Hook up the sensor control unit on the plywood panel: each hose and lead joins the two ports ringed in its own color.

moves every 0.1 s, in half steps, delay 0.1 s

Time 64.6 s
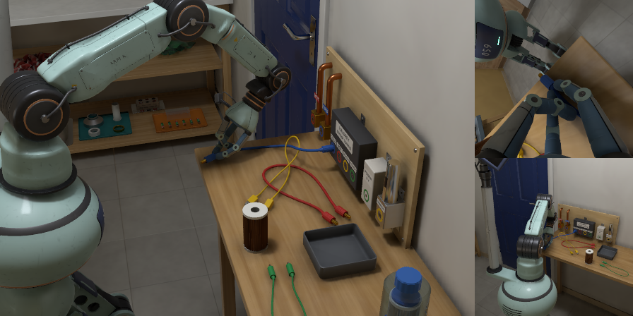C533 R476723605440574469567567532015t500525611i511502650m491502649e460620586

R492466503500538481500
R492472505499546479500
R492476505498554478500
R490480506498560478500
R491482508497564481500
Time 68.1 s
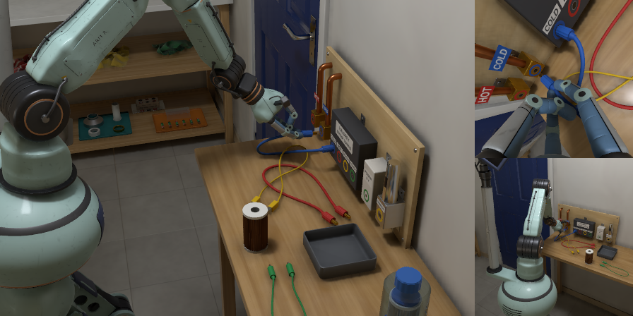C533 R529712607570572502430568478014t500525611i511502650m491501649e448594578

hold
hold
R501500502502504496500
R502502503504506491500
R502504503505508485500
R503504505504508481500
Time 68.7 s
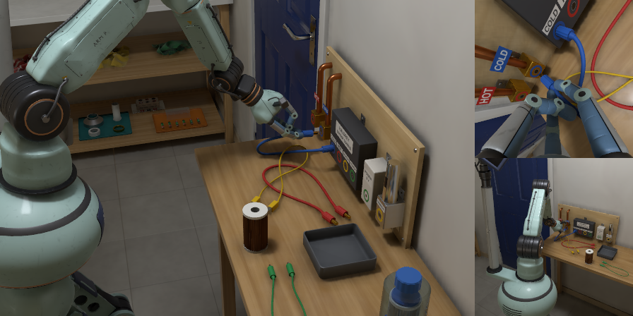C533 R529712608573568501433572481014t500525611i511502650m491501649e448594579

R503504505504508483500
R500502504504506488500
hold
R500502500
R500502500499500498500
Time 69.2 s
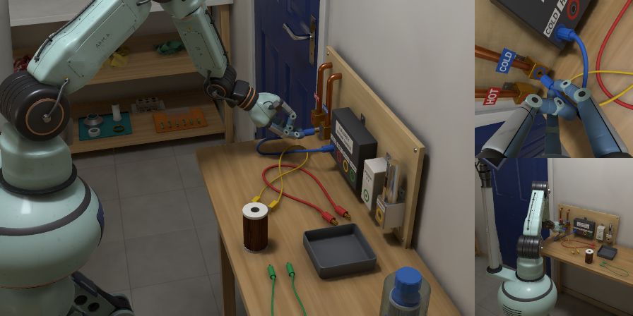C533 R530713609580560499440579487014t500525611i511502650m491501649e449598582

R500500500
hold
hold
hold
R504500500499500503500
R509500499499500506500
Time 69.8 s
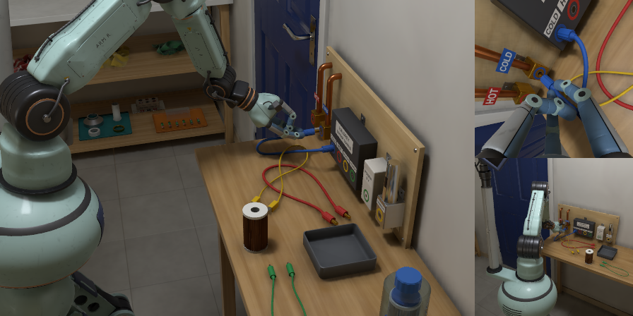C533 R530713609580560499441579486014t500525611i511502650m491501649e449598582

R510500501
R508500502499500503500
R507500500
R507498500
hold
